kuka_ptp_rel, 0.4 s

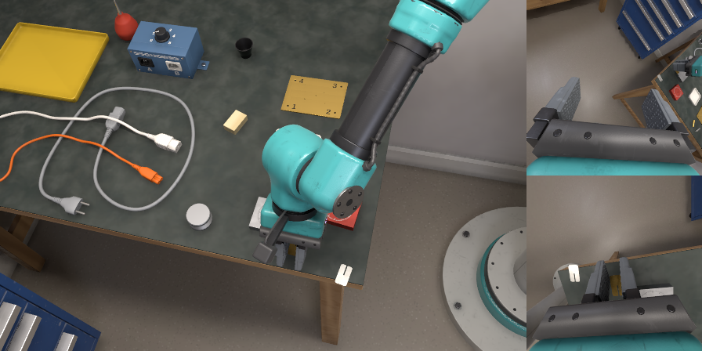R joints -21 54 82 -3 32 -40, 729 29 52, 20 38 -90, 88 -48 0, 19. L joints 2 -7 139 69 -16 114, 407 326 223, 78 7 -62, 26 -94 22, 94. Camera 757 329 857, -2 -49 -87, -97 22 -11

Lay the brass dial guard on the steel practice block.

R: PTP_REL {A1 3.64, A2 1.22, A3 -4.80, A4 1.55, A5 3.38, A6 -4.75}
R: GRIP(15.0)
